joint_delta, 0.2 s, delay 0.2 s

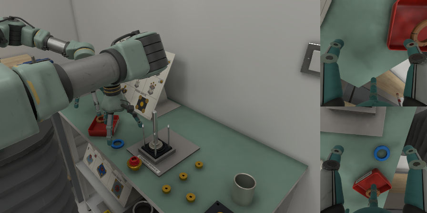R joints 90 -1 -114 83 -110 82 89, 466 60 54, -1 -5 -100, -88 47 -2, 142, tips 0 -82 147, 71 41 147, -71 41 147. L joints 86 48 -106 100 -124 86 -79, 495 284 53, 1 3 -100, -30 -95 -4, 142, tips 0 82 146, 71 -41 146, -71 -41 147. Torso joints 388. Base. Camera 81 -571 566, 60 63 -50, 71 -70 -3

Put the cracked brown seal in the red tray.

R467496487474485477498500t500501500i500500500m489504494 L466484500474491471510500t500507496i500500500m500500500 B500500500
